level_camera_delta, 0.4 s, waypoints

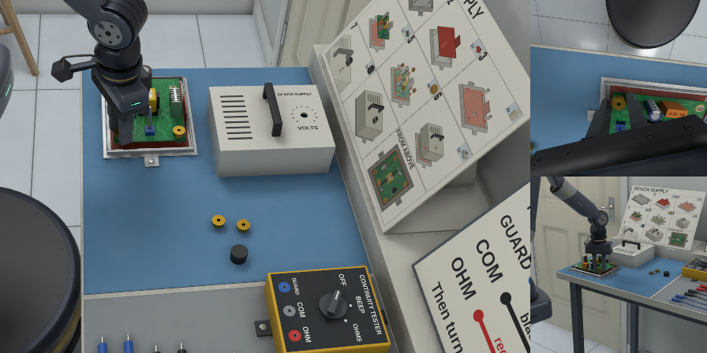R -129 849 828, 0 100 -1, -55 0 84, 26. Base. Camera 886, 10 74 66, 99 -13 0

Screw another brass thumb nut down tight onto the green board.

R500500500500389500500 B500500500
